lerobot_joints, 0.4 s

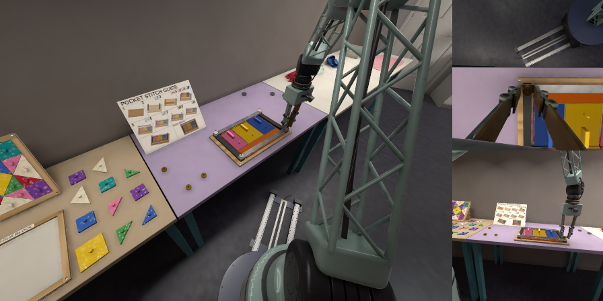R joints 26 42 100 0 38 137, 743 -350 76, 0 0 -100, -29 96 0, 36. Torso joints 37. Base. Head -13 48. Camera 57 192 705, 66 -15 -74, -23 -97 0
{"j1.pos": 26.2, "j2.pos": 42.1, "j3.pos": 99.8, "j4.pos": 0.0, "j5.pos": 38.1, "j6.pos": 136.9, "grip.pos": 20, "t1.pos": 36.8, "forward.pos": 0.0, "left.pos": 0.0, "turn_left.pos": 0.0, "pan.pos": -13.2, "tilt.pos": 47.7}

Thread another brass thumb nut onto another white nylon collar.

{"j1.pos": 24.6, "j2.pos": 38.2, "j3.pos": 102.6, "j4.pos": 0.0, "j5.pos": 39.1, "j6.pos": 132.9, "grip.pos": 20, "t1.pos": 36.8, "forward.pos": 0.0, "left.pos": 0.0, "turn_left.pos": 0.0, "pan.pos": -13.2, "tilt.pos": 47.7}
